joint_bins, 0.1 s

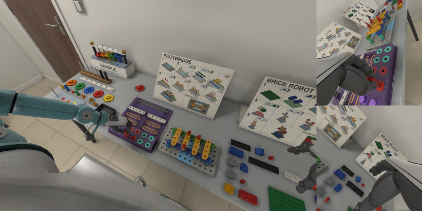R joints 89 80 -103 140 -139 64 -108, 383 -294 253, 0 0 -100, 100 0 0, 96, tips 15 -12 123, 21 106 124, 4 106 125. L joints 42 81 -89 109 92 -7 -37, 328 332 71, 5 -5 -100, -70 71 -8, 6, tips 15 -38 124, 24 -58 124, 6 -60 125. Torso joints 398. Base. Camera 110 33 670, 58 28 -77, 43 -90 0

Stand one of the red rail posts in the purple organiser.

128 128 128 128 128 128 128 255 128 128 128 128 128 128 128 128 128 127 127 128 126 131 129 124 0 128 128 128 128 128 128 128 128 128 128 128 128 128
